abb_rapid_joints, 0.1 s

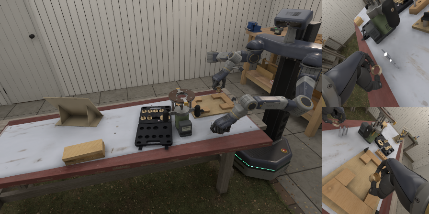R joints 37 89 -73 110 56 -95 71, 498 -118 119, 4 0 -100, 100 -9 4, 14, tips 18 26 107, 18 66 108, 7 45 63, -10 43 56, -22 41 51. L joints 21 78 -62 45 65 -61 -6, 728 163 33, 3 -1 -100, -92 39 -3, 17, tips 17 -24 107, 17 -68 108, 6 -44 65, -10 -41 58, -22 -41 52. Torso joints 412. Base. Camera 1374 750 774, -37 -75 -55, -88 47 -6
T_ROB_R: MoveAbsJ [36.8,88.9,-73.2,109.9,55.9,-95.4,71.2], vmax, fine, tool0;
T_ROB_R: g_MoveTo 14.3;
T_ROB_R: Set_thumb [17.9,26.2,106.7];
T_ROB_R: Set_index [17.9,66.1,108.5];
T_ROB_R: Set_middle [6.6,45.0,62.8];
T_ROB_R: Set_ring [-9.9,42.8,55.6];
T_ROB_R: Set_little [-21.6,41.4,50.9];
T_ROB_L: MoveAbsJ [21.3,77.6,-62.3,45.0,64.7,-60.7,-5.7], vmax, fine, tool0;
T_ROB_L: g_MoveTo 16.8;
T_ROB_L: Set_thumb [17.4,-23.9,106.7];
T_ROB_L: Set_index [17.1,-67.9,107.7];
T_ROB_L: Set_middle [6.3,-43.6,64.5];
T_ROB_L: Set_ring [-9.6,-40.9,57.6];
T_ROB_L: Set_little [-21.6,-40.8,51.9];
Set_torso [411.8];
Set_base [0.0,0.0,0.0];

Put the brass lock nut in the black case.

T_ROB_R: g_MoveTo 0.0;
T_ROB_R: Set_thumb [17.9,34.2,103.2];
T_ROB_R: Set_index [19.3,56.0,104.7];
T_ROB_R: Set_ring [-10.1,42.7,55.5];
T_ROB_R: Set_little [-21.3,41.4,51.0];
T_ROB_L: MoveAbsJ [28.4,78.6,-62.7,58.9,63.3,-67.4,2.7], vmax, fine, tool0;
T_ROB_L: g_MoveTo 2.0;
T_ROB_L: Set_thumb [17.5,-31.5,103.8];
T_ROB_L: Set_index [19.3,-58.6,103.8];
T_ROB_L: Set_middle [6.3,-44.6,62.7];
T_ROB_L: Set_ring [-9.7,-41.4,57.1];
T_ROB_L: Set_little [-21.4,-41.3,51.3];
